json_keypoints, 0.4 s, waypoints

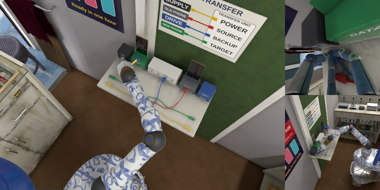R 679 260 14, 55 50 -67, -50 -45 -74, 5, tips 0 -6 143, 12 3 144, -12 2 145. Base. Camera 127 -157 1089, 37 19 -91, 48 -88 1
{"arm": {"points": [612.7, 200.1, 94.9, 684.7, 265.5, 23.5, 672.5, 254.4, 5.3], "thumb": [0.0, -6.5, 143.1], "index": [12.2, 2.5, 144.5], "middle": [-11.7, 2.3, 144.8]}, "base": [0.0, 0.0, 0.000]}

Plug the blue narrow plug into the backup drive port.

{"arm": {"points": [596.9, 180.2, 137.3, 671.3, 240.0, 63.8, 660.8, 231.5, 49.0], "thumb": [0.0, -4.6, 141.7], "index": [0.1, 0.3, 138.8], "middle": [1.3, 0.3, 138.8]}, "base": [0.1, 0.1, 0.000]}
